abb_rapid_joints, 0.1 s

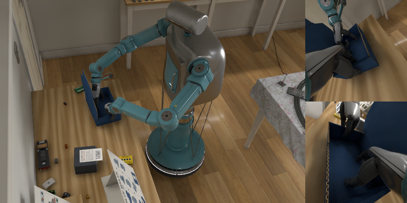R joints 65 15 -66 57 84 -55 -26, 566 -31 16, -18 11 -98, 54 84 0, 46, tips 18 5 124, 16 89 125, 6 43 73. L joints 68 37 -77 87 82 -50 -26, 525 115 42, 2 2 -100, -37 93 1, 1, tips 11 -35 124, 17 -55 122, 7 -46 60. Torso joints 298. Base. Camera 743 1349 1453, -25 -66 -71, -96 29 7
T_ROB_R: MoveAbsJ [65.1,15.3,-66.0,57.0,83.7,-54.7,-26.4], vmax, fine, tool0;
T_ROB_R: g_MoveTo 46.1;
T_ROB_R: Set_thumb [17.6,5.1,124.0];
T_ROB_R: Set_index [16.2,89.0,124.9];
T_ROB_R: Set_middle [6.2,43.4,73.5];
T_ROB_L: MoveAbsJ [68.4,37.3,-76.5,86.8,81.6,-50.0,-26.2], vmax, fine, tool0;
T_ROB_L: g_MoveTo 1.1;
T_ROB_L: Set_thumb [11.0,-34.6,124.2];
T_ROB_L: Set_index [16.9,-55.4,122.3];
T_ROB_L: Set_middle [7.0,-46.0,59.6];
Set_torso [298.5];
Set_base [0.0,0.0,0.0];

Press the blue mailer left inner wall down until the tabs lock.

T_ROB_R: MoveAbsJ [63.2,15.2,-65.7,55.5,84.2,-53.3,-29.0], vmax, fine, tool0;
T_ROB_R: g_MoveTo 44.2;
T_ROB_R: Set_thumb [14.9,7.2,124.2];
T_ROB_R: Set_index [15.2,87.9,125.1];
T_ROB_R: Set_middle [6.3,43.4,73.6];
T_ROB_L: MoveAbsJ [68.7,37.3,-76.2,86.5,82.7,-50.9,-26.7], vmax, fine, tool0;
T_ROB_L: g_MoveTo 3.2;
T_ROB_L: Set_thumb [11.2,-33.3,124.1];
T_ROB_L: Set_index [16.9,-57.3,122.3];
T_ROB_L: Set_middle [7.0,-45.6,60.4];
Set_torso [297.5];
Set_base [-0.1,0.1,0.0];
